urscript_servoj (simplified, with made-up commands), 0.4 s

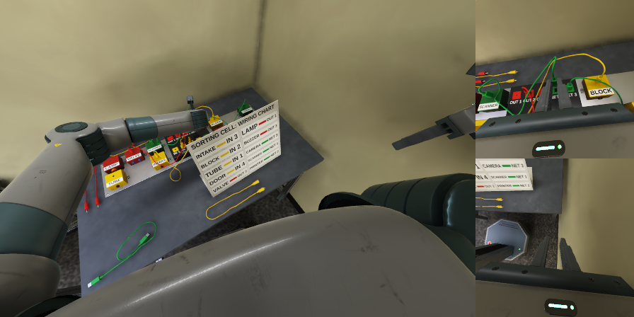R joints 106 127 -82 135 -83 97 4, 227 -583 1147, 25 2 -97, 8 -100 0, 28. L joints 73 9 -103 81 -154 76 101, 772 11 909, 72 15 -68, 20 -98 0, 13. Torso joints 814. Base. Head -19 58. Camera 118 -26 1524, 49 -17 -85, -33 -95 0
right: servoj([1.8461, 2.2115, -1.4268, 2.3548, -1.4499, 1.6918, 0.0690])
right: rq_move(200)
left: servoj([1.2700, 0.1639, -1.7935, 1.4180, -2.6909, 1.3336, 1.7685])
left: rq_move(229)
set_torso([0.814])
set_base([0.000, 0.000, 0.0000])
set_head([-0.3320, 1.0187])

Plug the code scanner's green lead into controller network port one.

left: servoj([1.2542, 0.1659, -1.8000, 1.4133, -2.7071, 1.3255, 1.7774])
left: rq_move(255)
